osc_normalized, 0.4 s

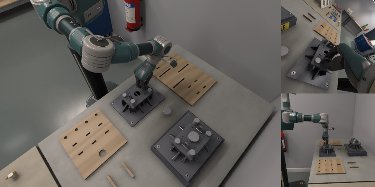R 475 -102 953, -2 -9 -100, -30 -95 9, 1, tips 15 38 124, 24 53 126, 7 54 125, -10 43 56, -22 42 51. Base. Camera 730 -512 1641, -30 44 -84, 85 53 -2

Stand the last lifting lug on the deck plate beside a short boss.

[0.001, 0.004, -0.034, 0.000, 0.000, 0.000, 1.00, 0.000, 0.000, 0.000, 0.000, 0.000, 0.000, 0.000, 0.000, 0.000, 0.000, 0.000, 0.000, 0.000, 0.000, 0.000, 0.000, 0.000, 0.000]
